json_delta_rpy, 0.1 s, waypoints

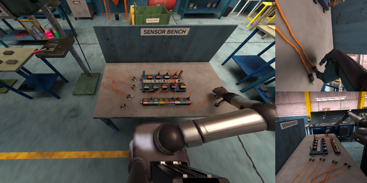R 452 -584 29, 25 -57 -78, 92 40 0, 10, tips 15 29 124, 15 65 125, 6 43 74, -10 40 66, -21 39 59. Base. Head 0 57. Camera 11 151 763, 54 0 -84, 0 -100 0

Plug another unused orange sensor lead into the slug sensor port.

{"arm": {"position": {"x": 1.9, "y": -4.2, "z": -16.8}, "rotation": {"roll": -0.1, "pitch": 0.0, "yaw": 0.0}, "thumb": {"thumb_x": 0.2, "thumb_y": 0.1, "thumb_z": 0.0}, "index": {"index_x": -0.6, "index_y": 1.5, "index_z": 0.0}, "middle": {"middle_x": -0.7, "middle_y": 0.5, "middle_z": -0.6}, "ring": {"ring_x": 0.0, "ring_y": 0.1, "ring_z": 0.0}, "little": {"little_x": 0.2, "little_y": -0.1, "little_z": 0.0}}, "head": {"pan": 0.2, "tilt": -0.1}}
